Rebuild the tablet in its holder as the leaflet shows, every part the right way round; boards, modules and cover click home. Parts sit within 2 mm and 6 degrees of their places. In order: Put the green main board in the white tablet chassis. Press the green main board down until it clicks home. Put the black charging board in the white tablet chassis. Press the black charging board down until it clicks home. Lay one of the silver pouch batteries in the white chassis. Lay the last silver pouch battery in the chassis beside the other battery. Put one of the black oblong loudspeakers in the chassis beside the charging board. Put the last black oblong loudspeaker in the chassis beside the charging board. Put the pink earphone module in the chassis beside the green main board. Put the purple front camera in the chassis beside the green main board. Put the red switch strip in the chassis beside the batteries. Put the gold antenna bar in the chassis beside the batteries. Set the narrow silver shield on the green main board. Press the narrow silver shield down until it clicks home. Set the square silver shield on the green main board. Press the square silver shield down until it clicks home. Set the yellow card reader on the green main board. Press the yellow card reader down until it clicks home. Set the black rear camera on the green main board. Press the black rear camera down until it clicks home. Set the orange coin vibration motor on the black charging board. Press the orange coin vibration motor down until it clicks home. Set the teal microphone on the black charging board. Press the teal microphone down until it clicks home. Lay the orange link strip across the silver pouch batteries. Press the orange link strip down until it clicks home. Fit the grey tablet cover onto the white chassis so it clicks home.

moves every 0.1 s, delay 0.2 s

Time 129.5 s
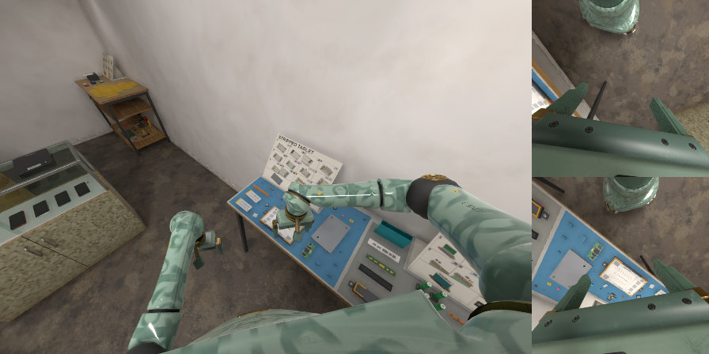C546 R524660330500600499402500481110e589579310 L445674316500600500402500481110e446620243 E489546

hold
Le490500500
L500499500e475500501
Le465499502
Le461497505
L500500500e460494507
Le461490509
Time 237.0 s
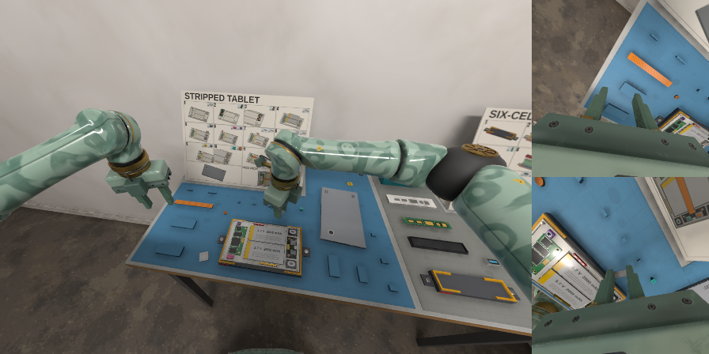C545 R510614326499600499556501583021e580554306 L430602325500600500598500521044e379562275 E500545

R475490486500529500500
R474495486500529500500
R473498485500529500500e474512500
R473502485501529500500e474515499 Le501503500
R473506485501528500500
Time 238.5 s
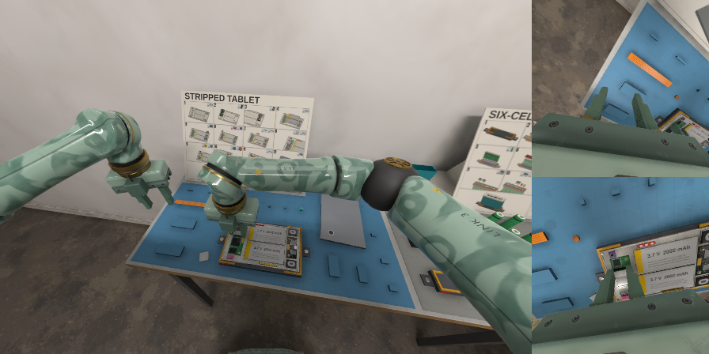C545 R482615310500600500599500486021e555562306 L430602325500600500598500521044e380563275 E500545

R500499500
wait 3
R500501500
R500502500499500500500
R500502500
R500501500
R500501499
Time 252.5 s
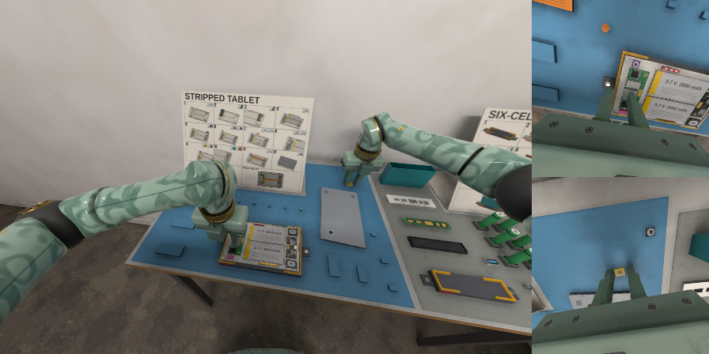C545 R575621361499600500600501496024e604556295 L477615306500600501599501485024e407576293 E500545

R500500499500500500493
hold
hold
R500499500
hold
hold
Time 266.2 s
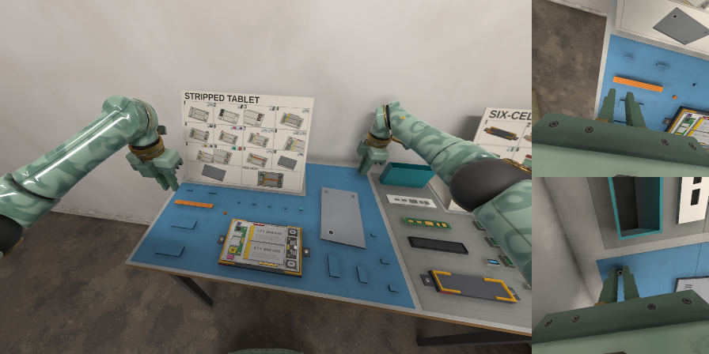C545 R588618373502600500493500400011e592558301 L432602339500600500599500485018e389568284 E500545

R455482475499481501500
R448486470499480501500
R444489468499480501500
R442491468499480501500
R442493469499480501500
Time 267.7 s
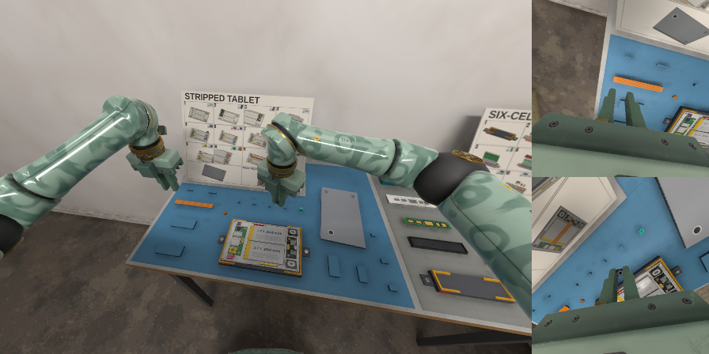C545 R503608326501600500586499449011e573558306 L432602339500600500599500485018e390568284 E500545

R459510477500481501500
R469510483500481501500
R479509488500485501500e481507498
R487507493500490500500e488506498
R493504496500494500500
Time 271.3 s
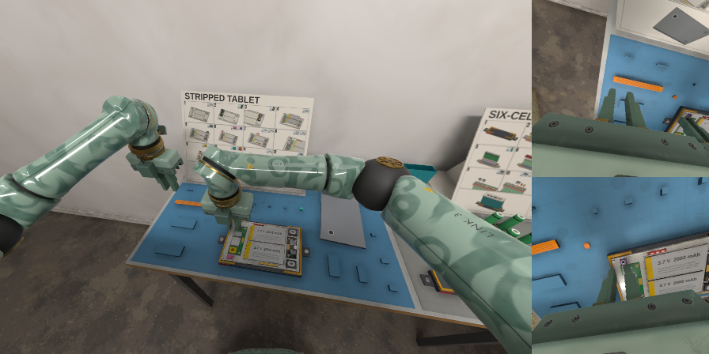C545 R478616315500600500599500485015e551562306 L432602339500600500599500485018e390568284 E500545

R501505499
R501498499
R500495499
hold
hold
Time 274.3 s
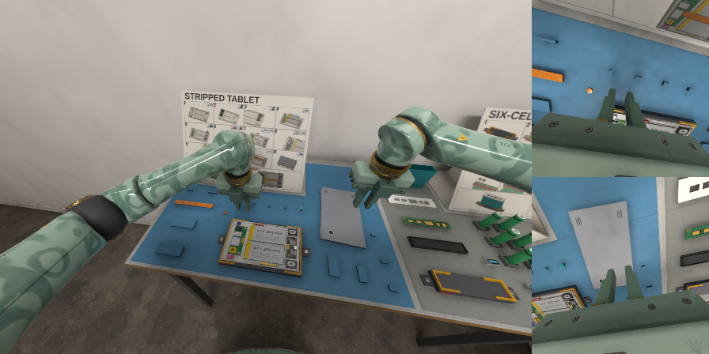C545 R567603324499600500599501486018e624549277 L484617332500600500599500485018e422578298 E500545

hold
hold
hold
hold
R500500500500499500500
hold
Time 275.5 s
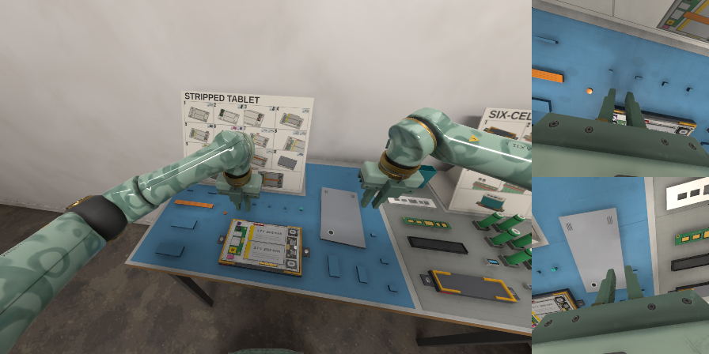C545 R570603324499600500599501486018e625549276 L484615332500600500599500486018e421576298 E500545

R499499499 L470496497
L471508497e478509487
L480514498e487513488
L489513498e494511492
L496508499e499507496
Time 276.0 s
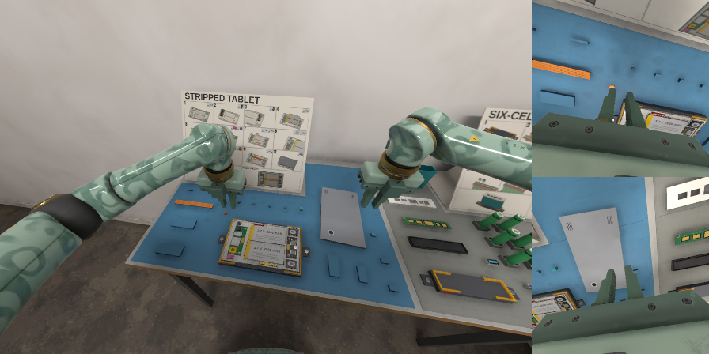C545 R570603324499600500599501486018e625549276 L472613331500600500599500486018e411575295 E500545

L499504499
hold
hold
hold
hold
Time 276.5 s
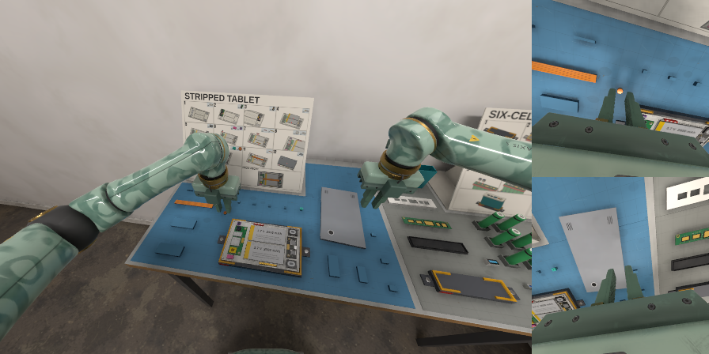C545 R569603324499600500599501486018e625549276 L470617330500600500599500485018e410579293 E500545

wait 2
L499502500
L499505500500500501500
L500507499
L500507499
L500506499
L500504500
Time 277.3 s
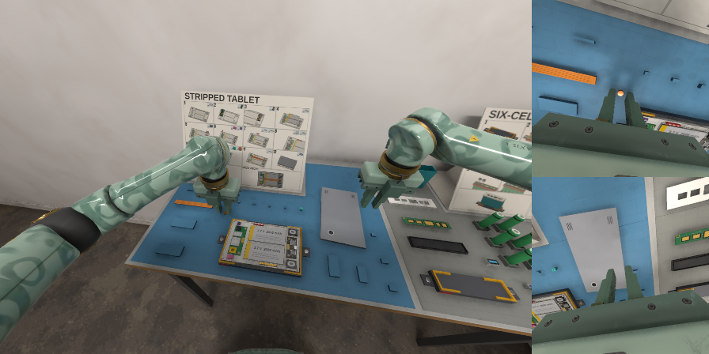C545 R569603324499600500599501486018e625549276 L469619330499600500599501485018e410580292 E500545

hold
L500500499
L500500499
hold
hold
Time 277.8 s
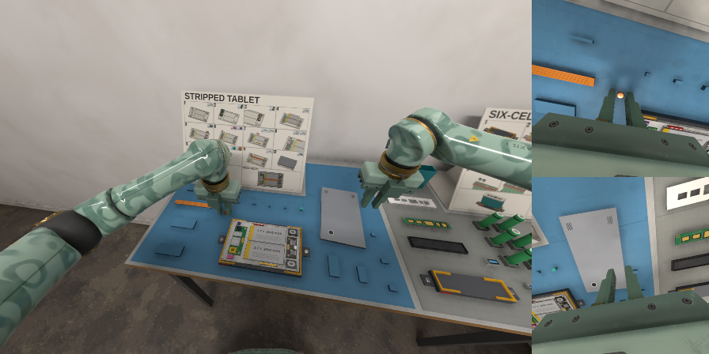C545 R569603324499600500599501486018e625549276 L469621330499600500599501486018e410581292 E500545

L500499500500500500493
hold
hold
L500500499
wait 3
L500499500501500500497
hold
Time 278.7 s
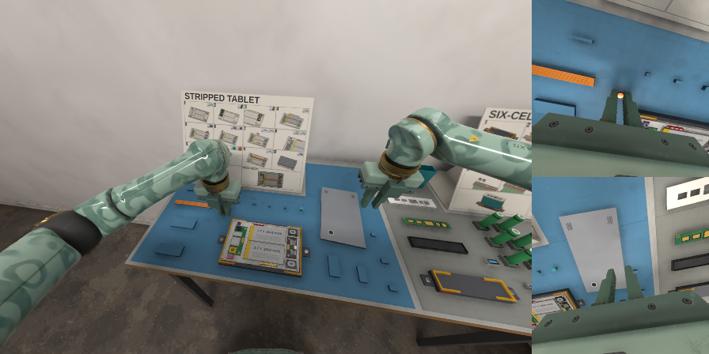C545 R569603324499600500599501486018e625549276 L469621330499600500599501486011e410581292 E500545

L500500499500500500500
L500500499500500500497
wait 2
L500494500
L501487499
L508479495
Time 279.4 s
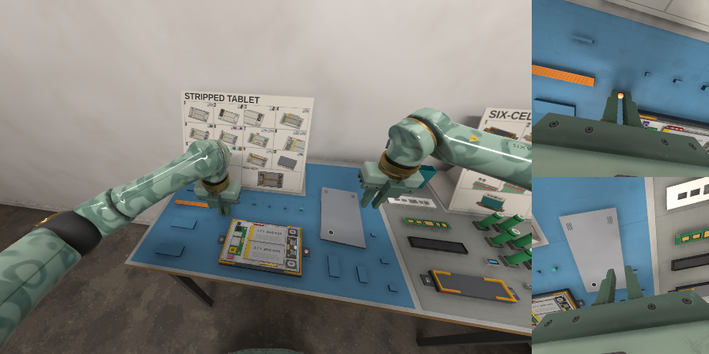C545 R569603324499600500599501486018e625549276 L469620330499600501599501486010e410581292 E500545

L517475490
L529476485
L538480481
L542486478499500500500
L544491477e533493512
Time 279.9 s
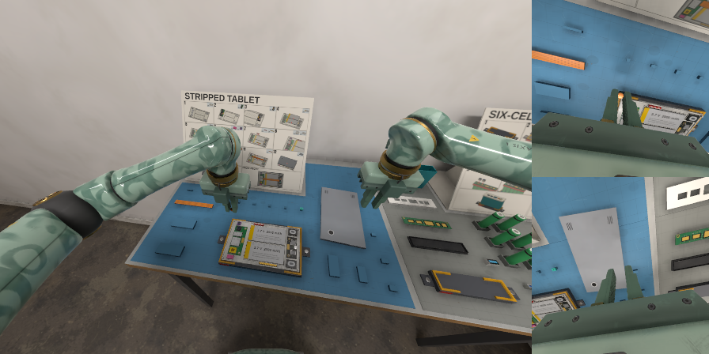C545 R569603324500600500599500486018e625549276 L481609325499600501599501486010e416571299 E500545

L544495477
L544499476
L544504476
L543508477
L537511481500500499500e534511497
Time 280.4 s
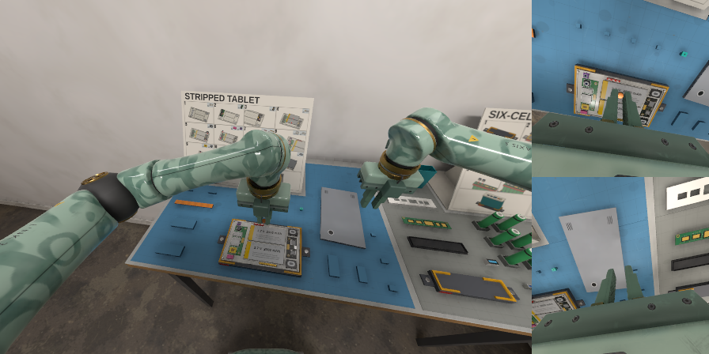C545 R569603324500600500599500486018e625549276 L502607314499600500599501486010e430568303 E500545

L529513484e527515494
L519512489
L512510493
L506507497
L503504498
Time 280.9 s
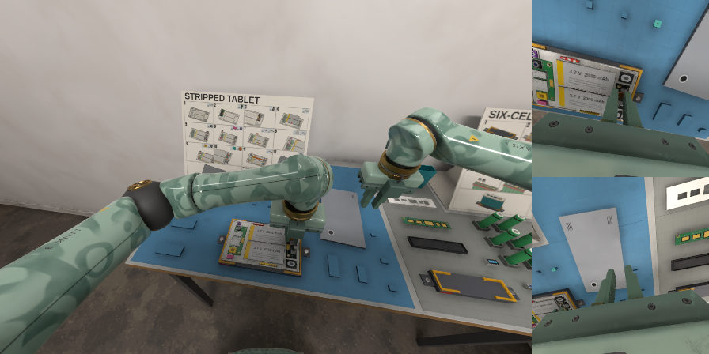C545 R569603324500600500599500486018e625549276 L518614305499600500599501486010e448573302 E500545

hold
hold
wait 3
L499499500
hold
L499500500
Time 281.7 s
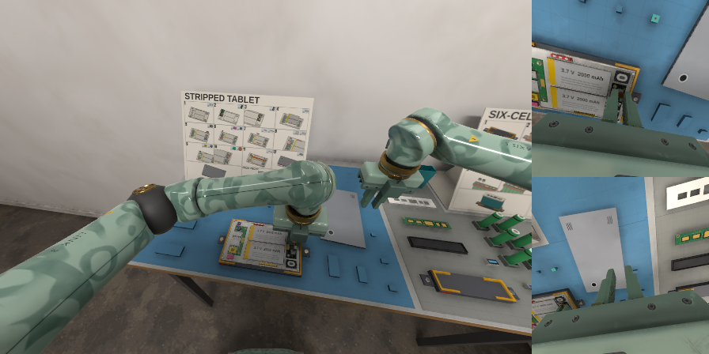C545 R569603324499600500599501486018e625549276 L519615305500600500599500486010e448574301 E500545

hold
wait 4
L500500500
L500501500
L500502499
L500502499
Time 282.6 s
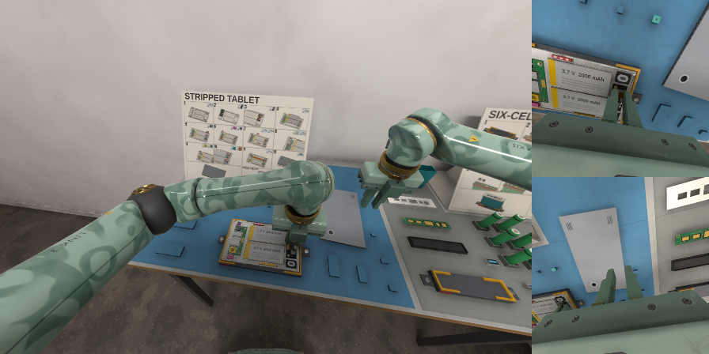C545 R569603324499600500599501486018e625549276 L519615305500600500599500486010e448575301 E500545

hold
hold
L500500500
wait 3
L499500499500501500504
hold
hold
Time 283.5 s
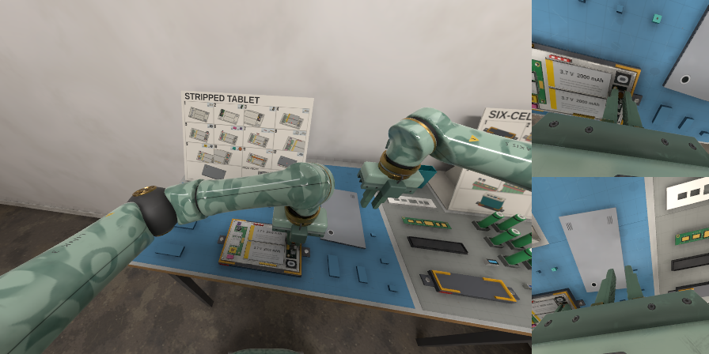C545 R569603324499600500599501486018e625549276 L519616305500600500599500486010e448575301 E500545

hold
L500498500
L500496500
L503496499
L508498498
L508499498
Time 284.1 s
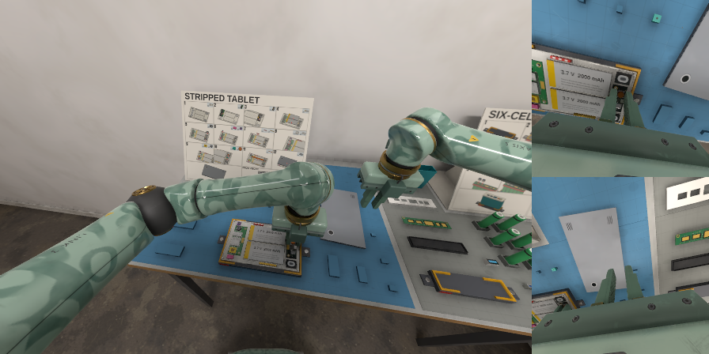C545 R569603324499600500599501486018e625549276 L519616305500600500599500485014e448575301 E500545

L505500499
L502501499
L501502499
L500504499
L500507499
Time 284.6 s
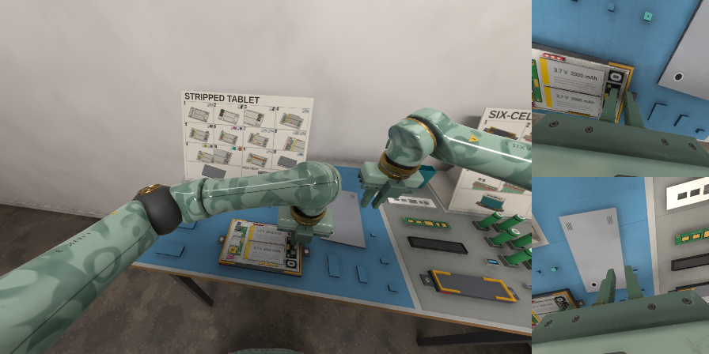C545 R569603324500600500599501486018e625549276 L522616305500600500599500485014e451575301 E500545

L500509499
hold
L499505500
L499499500
L499496500
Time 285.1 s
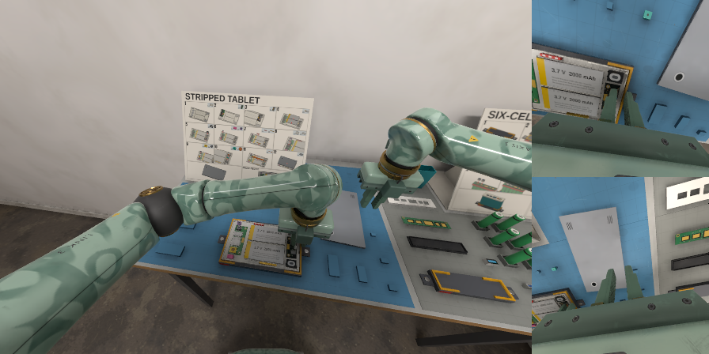C545 R570603325500600500599501486018e625549277 L522616305499600501599501485014e451575301 E500545

L500496499
L500497499
hold
hold
L499494500500500500507
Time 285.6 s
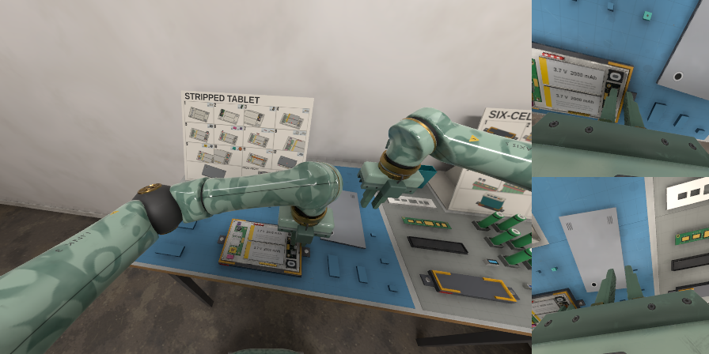C545 R569603324499600500599501486018e625549276 L522615305500600500599500485014e451574301 E500545

R499499500 L497488500500499500500
R494498501 L488483505501493500500
R487497502 L476482510500486500500e476486507
R477495504 L463484516500480500500
R468493506 L454487519500475500500
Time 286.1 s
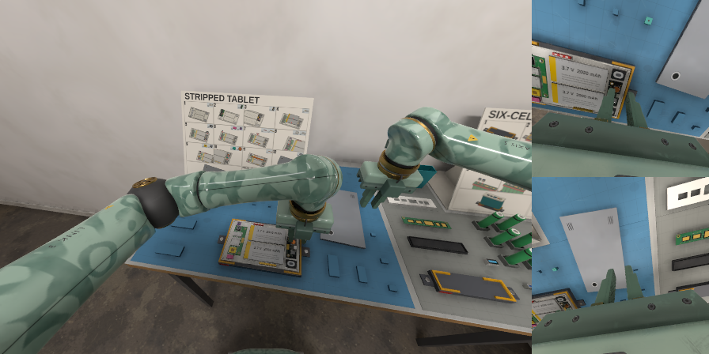C545 R568603325499600500599501486018e624549277 L519611306500600501599500489021e448570303 E500545

R461492508 L450491521499473500500
R457493508 L449494521499472500500
R456498509 L449497522500472500500e454494492
R456503509 L449499521500473500500e457496489
R459512508 L449501521499473501500e459496487
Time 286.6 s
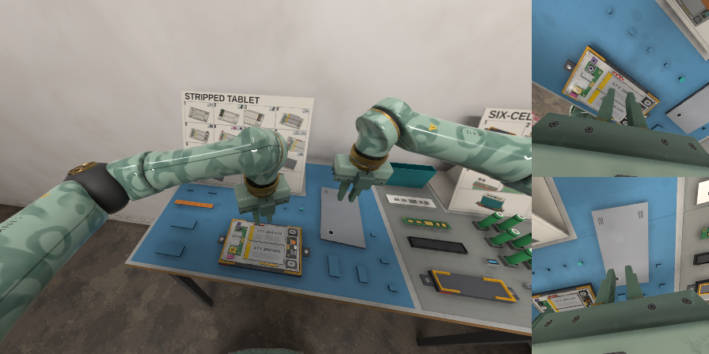C545 R549600329500600500599500486018e609549292 L494605317501600501593499538021e421562303 E500545

R463520506 L450502522499473501500e463496486
R472527505 L450504521500473501500
R481528504 L450507521500473501500
R490523502 L451509521500473500500
R495516500 L453512520500473500500
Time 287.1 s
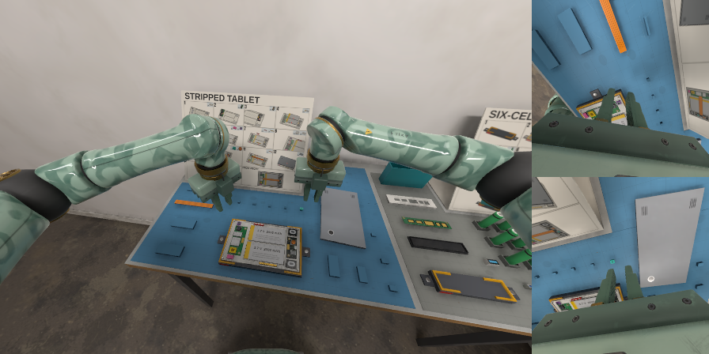C545 R530609332500600500599500486018e595556300 L467606328500600500563500578021e401561295 E500545

R498509500 L460514516500475501500
R499505500 L469515513500478501500
L479513508500484500500
L487511505500490500500
L494506502501494500500
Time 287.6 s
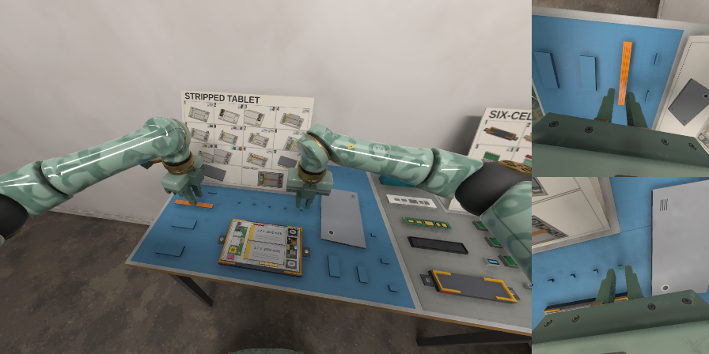C545 R528615333500600500599500486018e593559300 L446613337500600500522500597021e392562288 E500545

L498503500
hold
L500500500
hold
hold
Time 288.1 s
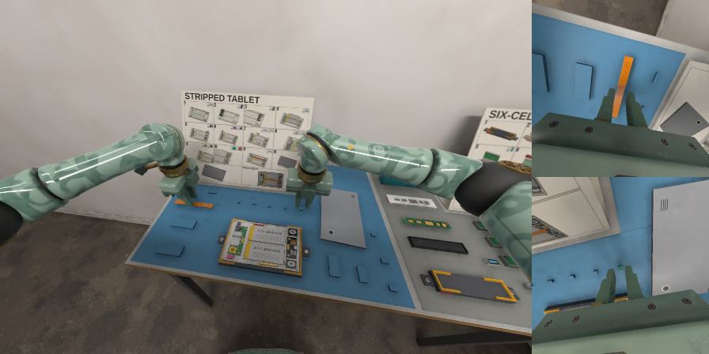C545 R528615333500600500599500486018e593559300 L443616338501600500515500599021e391563287 E500545

hold
hold
hold
L501499499
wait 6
R500502499
R500505499
R500507499
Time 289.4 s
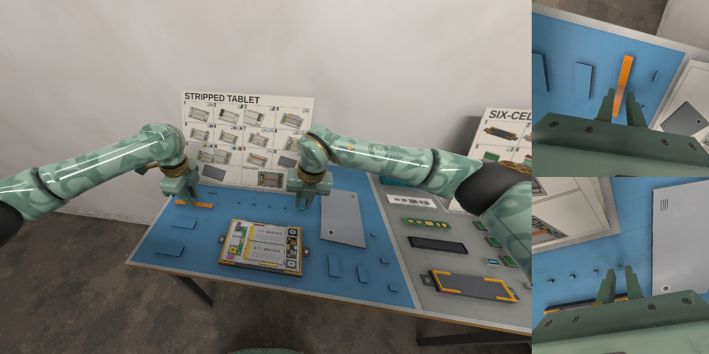C545 R528616333500600500599500486018e593559300 L443616338501600500515500599021e391563287 E500545

R500507500
R500505500499500500500
R500503499
R500502499
hold
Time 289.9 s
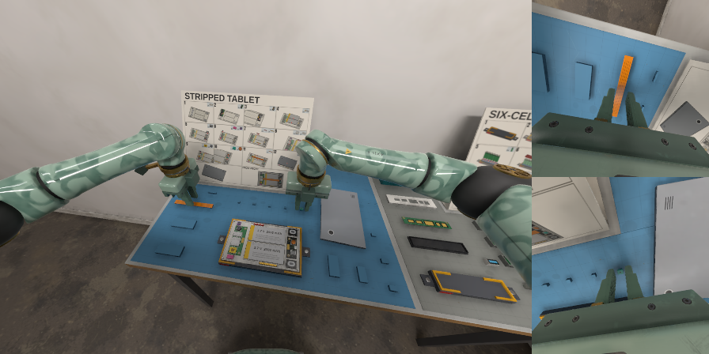C545 R528619333500600499599500486018e593561300 L443616338501600500515500599021e391563287 E500545

hold
hold
R500499499500500500492
hold
hold
R500500500
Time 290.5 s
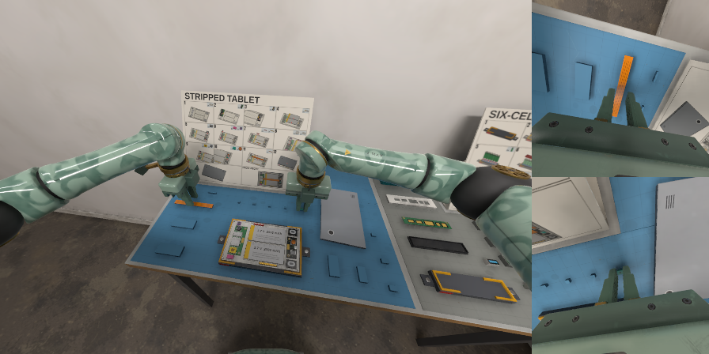C545 R528619333500600499599500486010e593561300 L443616338501600500515500599021e391563287 E500545

hold
hold
hold
R500499499501500500503
hold
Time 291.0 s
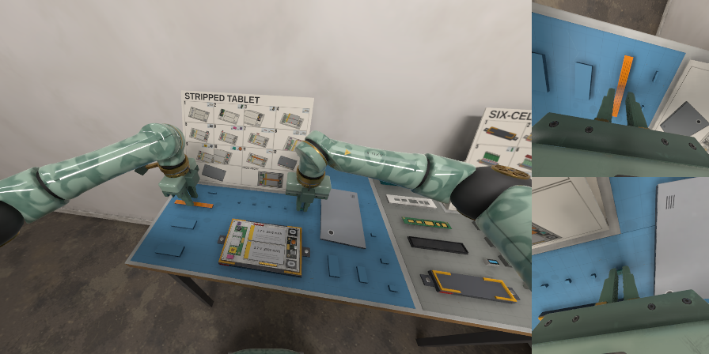C545 R528619333500600499599500486010e593561300 L443616338501600500515500599021e391563287 E500545

R500499500500500500494
R500500500
hold
hold
R500500499500500500497
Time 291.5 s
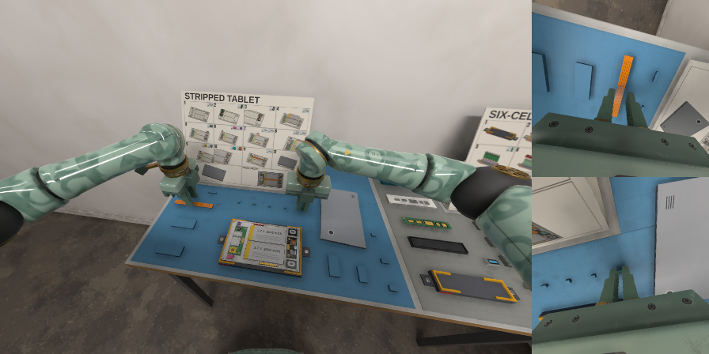C545 R528619333500600500599500486009e593561300 L443616338501600500515500599021e391563287 E500545

R500500499500500500504
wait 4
R500494499
R500487498
R498478492
R495474482
R490475467
R486482453
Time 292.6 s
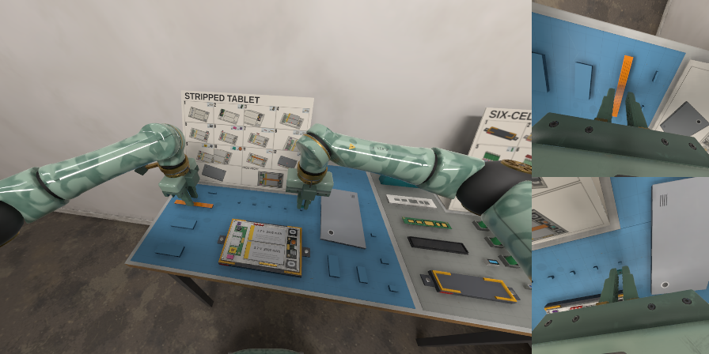C545 R527611329500600500599500486009e594557300 L443616338501600500515500599021e391563287 E500545

R484493447 L500500499
R484503447
R486511456
R490516467
R494516479500501500500
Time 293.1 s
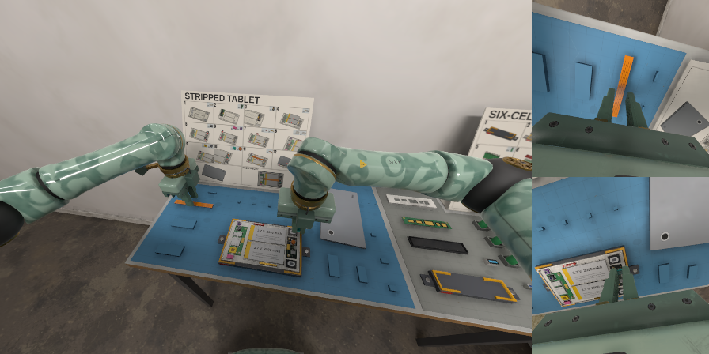C545 R520609304500600500599500486009e592559301 L443616338501600500515500599021e391563287 E500545

R496513488
R498508494
R499504497
hold
hold
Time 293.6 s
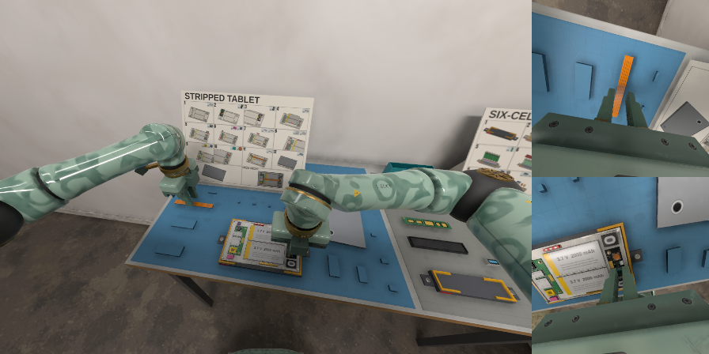C545 R518615298500600500599500486009e590563301 L443616338501600500515500599021e391563287 E500545

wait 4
R501501499500499500500
R501502499499498500500
R500502499
R500502500
hold
hold
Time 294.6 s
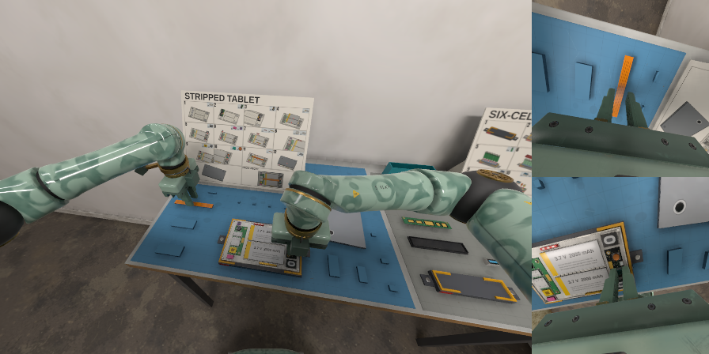C545 R518616298500600499599500487009e590564300 L443616338500600500515500599021e391563287 E500545

R500500499
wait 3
R500500500500500500510
R500500500500500500504
R500498499 L500501500
R500496499 L500504500
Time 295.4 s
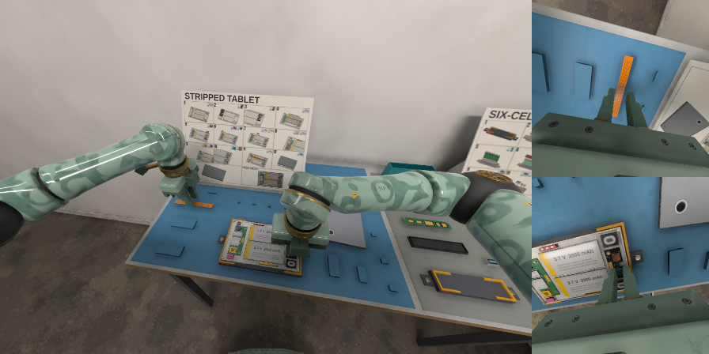C545 R518616298500600499599500487018e590564300 L443616338501600500515500599021e391563287 E500545

R503496499 L500506499
R507498499 L500506499
R508499499 L501505499500500501500
R506500500 L501504500
R503501500 L500503500
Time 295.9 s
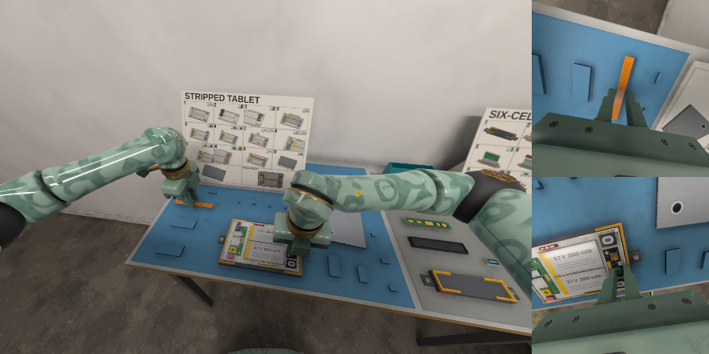C545 R519615298500600499599500487013e592563300 L443618338501600500515500599021e392565287 E500545

R501502499
R500504499 L500500499
R500507499 L500500499
R500509500
hold
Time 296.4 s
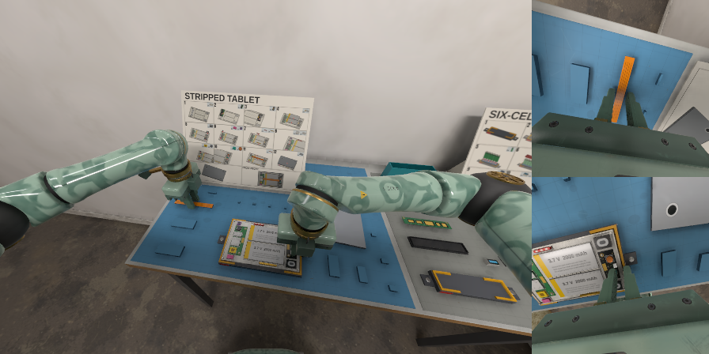C545 R521616298500600499599500487013e593564299 L444620338500600500515500599021e392565287 E500545

R501505499
R501498499
R500495499
hold
hold
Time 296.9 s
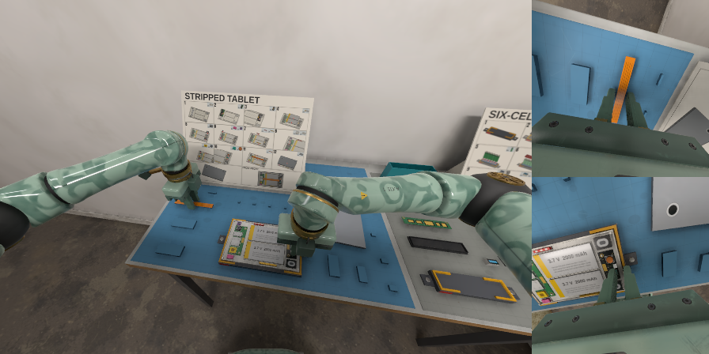C545 R521616298500600499599500487013e594563299 L443620338500600500515500599021e392565287 E500545

hold
hold
L500500500500500500493
hold
hold
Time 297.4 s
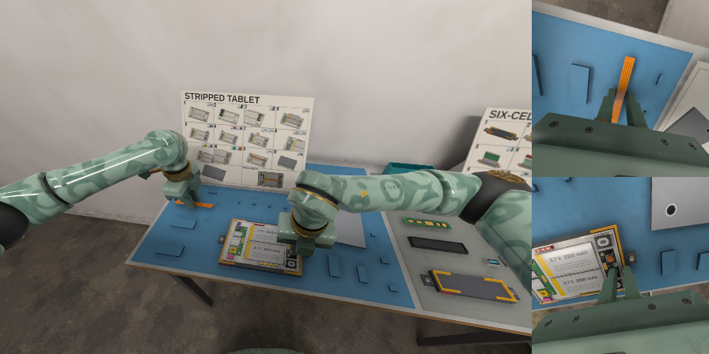C545 R521615298500600499599500487013e593563299 L443620338500600500515500599014e392565287 E500545

hold
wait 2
L500499499500500500494
hold
hold
L500500500500500500504
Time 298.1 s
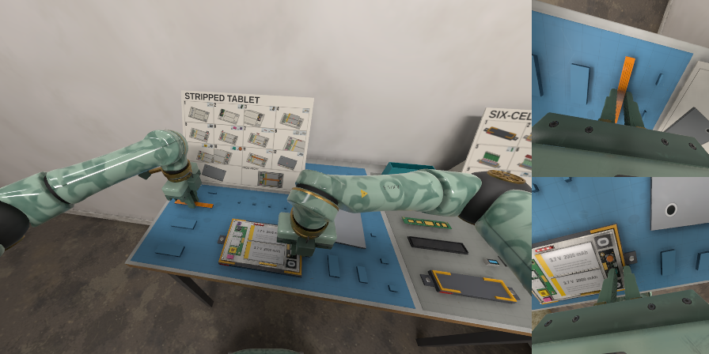C545 R521615298500600499599500487013e593563299 L443620338500600500515500599013e392565287 E500545

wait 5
R501494500 L500493499
R501486500 L502487498
R504476502 L510480494
R510470504 L520477488
R520470509 L533478481
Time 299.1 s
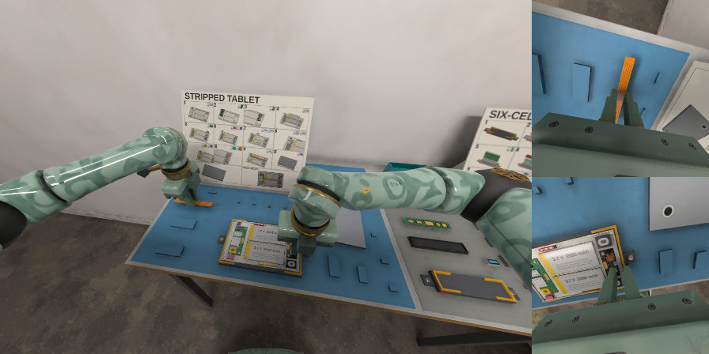C545 R521612298500600499599500487013e594561300 L444617338500600500515500599013e392564287 E500545

R528474513 L544481474
R535484516 L551487470e522494517
R538494518501500500500 L554492467
R539502519 L555497467
R539506519 L555500467
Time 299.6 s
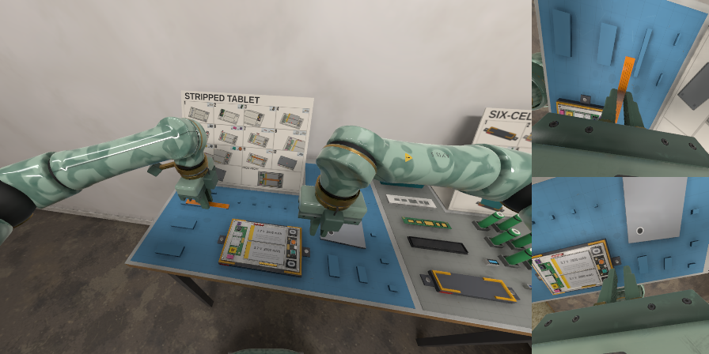C545 R534599305500600499599500487013e608551293 L465607326499600501515500599013e402558296 E500545

R534508516500500499500 L553505469499499499500
R526507512 L548509471e540507513
R517504508 L539511476e535511508
R509502504 L530512481
L521512487
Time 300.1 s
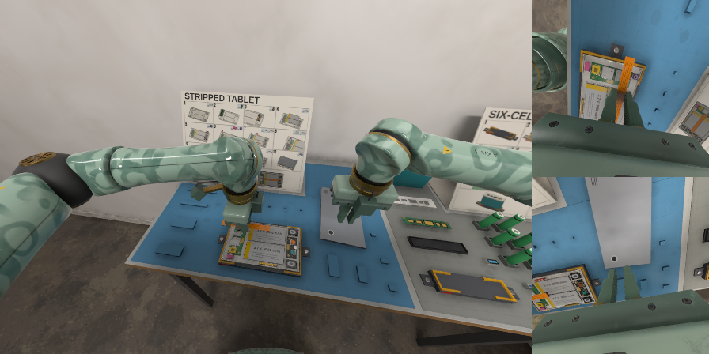C545 R551602313500600500599500487013e618550284 L492609310499600500514500599013e422559304 E500545

L512510492
L506506496
L502503498
hold
L500500500
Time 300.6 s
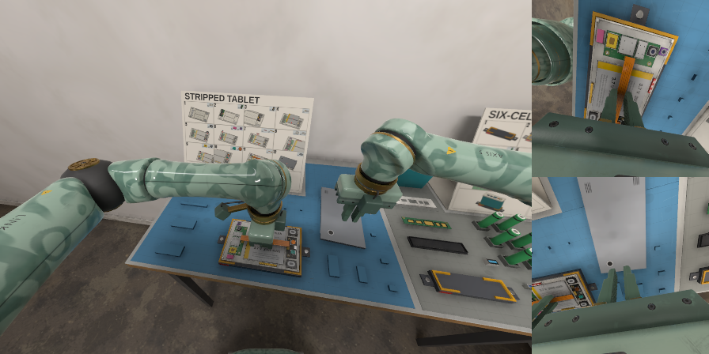C545 R553603314500600500599500487013e619550283 L501615305500600500514500599013e428562305 E500545

hold
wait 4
L500501499
L500502499
L500503500
L499503500501501501500
